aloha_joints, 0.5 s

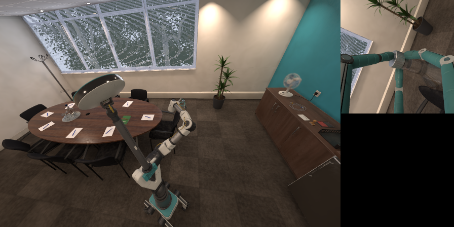R joints 56 142 -45 99 -125 62 80, 246 -919 443, 3 -97 -26, -1 26 -97, 23, tips 0 -12 198, 14 12 199, -17 14 199. Torso joints 167. Base. Camera -410 184 1298, 49 -60 -63, -81 -58 -9
[0.975, 2.481, -0.791, 1.725, -2.180, 1.088, 1.388, 0.13, 0.000, -0.012, 0.198, 0.014, 0.012, 0.199, -0.017, 0.014, 0.199, 0.167, 0.000, 0.000, 0.000]

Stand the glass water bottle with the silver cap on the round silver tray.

[0.973, 2.485, -0.784, 1.728, -2.178, 1.093, 1.386, 0.26, 0.001, 0.012, 0.188, -0.038, -0.018, 0.164, 0.032, -0.014, 0.170, 0.167, 0.083, 0.063, 0.040]
